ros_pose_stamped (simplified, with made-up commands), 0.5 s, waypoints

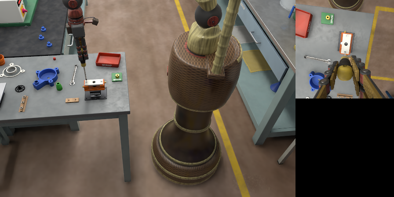R 618 194 1133, 1 -1 -100, -36 93 -1, 31. Base. Camera 232 1213 1974, 5 -67 -74, -100 -9 2
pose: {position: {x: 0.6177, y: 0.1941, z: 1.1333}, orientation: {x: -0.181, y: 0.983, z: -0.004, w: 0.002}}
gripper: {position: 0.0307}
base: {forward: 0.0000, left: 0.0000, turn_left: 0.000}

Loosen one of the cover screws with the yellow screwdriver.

pose: {position: {x: 0.6186, y: 0.1988, z: 1.1335}, orientation: {x: 0.424, y: 0.906, z: 0.008, w: 0.001}}
gripper: {position: 0.0003}
base: {forward: 0.0000, left: -0.0001, turn_left: 0.000}
